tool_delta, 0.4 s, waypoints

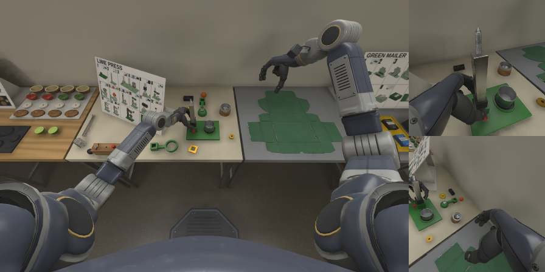R 260 400 496, -10 99 -9, -42 4 91, 71, tips 15 4 124, 24 90 125, 6 90 125, -10 40 66, -21 39 60. L -64 618 470, 55 84 2, 0 2 -100, 42, tips 15 -19 124, 24 -75 125, 6 -75 125, -10 -41 65, -21 -39 59. Base. Head 0 58. Camera 700, 0 85 53, 100 0 0

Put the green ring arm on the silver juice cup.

R538510502498504507487t500507500i500491500m500493500r500500499l501500500 L500501470500500500499t500500500i500501500m500500500r500500501l500500501 B500500500
